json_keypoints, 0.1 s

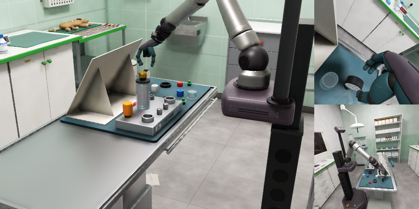R 616 -255 122, 0 0 -100, 100 -10 0, 47, tips 15 15 124, 23 78 125, 6 78 125, -10 40 66, -22 39 59. Base. Camera -77 1448 635, 32 -87 -37, -94 -35 0
{"arm": {"points": [616.6, -255.4, 241.7, 582.9, -251.8, 121.7, 650.0, -258.5, 121.7], "thumb": [14.6, 15.3, 124.2], "index": [23.5, 78.1, 125.0], "middle": [5.7, 77.6, 125.1], "ring": [-10.1, 40.2, 66.0], "little": [-21.7, 39.5, 59.4]}, "base": [0.0, 0.0, 0.000]}

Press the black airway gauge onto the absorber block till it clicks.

{"arm": {"points": [616.8, -255.0, 241.9, 583.0, -251.5, 122.0, 650.2, -258.3, 121.9], "thumb": [14.8, 15.4, 124.2], "index": [23.4, 78.3, 125.0], "ring": [-10.1, 40.3, 65.9], "little": [-21.5, 39.5, 59.4]}, "base": [0.1, -0.1, 0.000]}
